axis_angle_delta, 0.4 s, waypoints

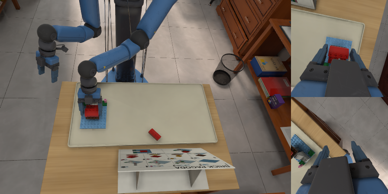R 365 -410 140, 30 -20 -93, -59 -81 -1, 74. L 551 -193 106, 40 -1 -91, -2 -100 0, 74. Base. Camera 986 -70 949, -52 14 -84, 8 99 12

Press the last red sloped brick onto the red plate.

right position: 0.0 0.1 0.0; rotation: 0.23 0.10 0.97 0.8
left position: -0.1 0.0 2.4; rotation: 0.00 1.00 0.00 3.6
base: 0.0 0.0 0.0
